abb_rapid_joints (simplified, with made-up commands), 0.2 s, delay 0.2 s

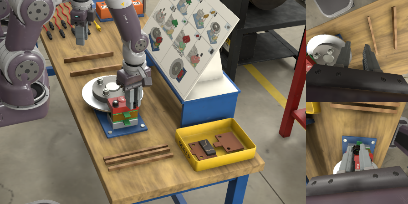R joints -5 15 37 104 0 23 -98, 390 -160 134, 1 0 -100, -97 -22 -1, 16. L joints -3 2 32 120 0 26 -30, 332 176 190, 0 0 -100, 54 84 0, 31. Torso joints 747. Base. Camera -112 -1325 1070, 35 72 -59, 91 -40 6
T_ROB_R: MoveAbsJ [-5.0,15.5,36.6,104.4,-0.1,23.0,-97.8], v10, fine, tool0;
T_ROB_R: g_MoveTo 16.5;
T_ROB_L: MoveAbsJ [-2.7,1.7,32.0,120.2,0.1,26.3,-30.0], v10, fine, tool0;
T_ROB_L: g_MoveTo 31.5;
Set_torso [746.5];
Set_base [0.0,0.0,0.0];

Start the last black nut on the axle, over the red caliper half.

T_ROB_R: MoveAbsJ [-9.4,15.2,33.7,102.2,-0.1,28.6,-139.0], v150, fine, tool0;
T_ROB_R: g_MoveTo 0.5;
T_ROB_L: MoveAbsJ [-2.7,1.7,32.0,120.2,0.1,26.3,-30.1], v10, fine, tool0;
Set_base [-0.1,0.1,0.0];
